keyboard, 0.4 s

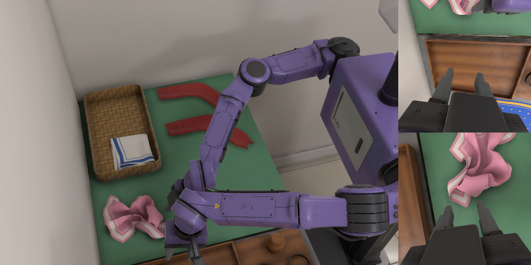R -69 1142 603, -40 91 -11, -26 0 97, 48. L -42 1044 452, -17 98 -5, 98 17 9, 44. Base. Camera 1976, 0 78 62, 100 -1 0

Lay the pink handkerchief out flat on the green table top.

R> a11 f25 s5
